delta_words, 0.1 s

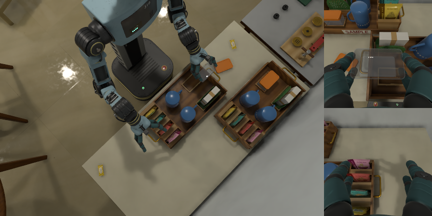R -54 1018 19, 50 71 -50, -71 0 -70, 112, tips 18 -64 132, 19 65 131, -19 64 131, -19 -64 131. L 210 1088 356, 48 73 -48, -71 1 -70, 89, tips 19 52 132, 19 -53 133, -19 -54 132, -19 53 133. Base. Camera 2021, -1 99 15, 100 1 0

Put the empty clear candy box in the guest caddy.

R right 0t500500500i500500500m500500500r500501500 L left 49 down 41 near 17 tipaway 0 close 15t500495501i500509501m500510501r500489502
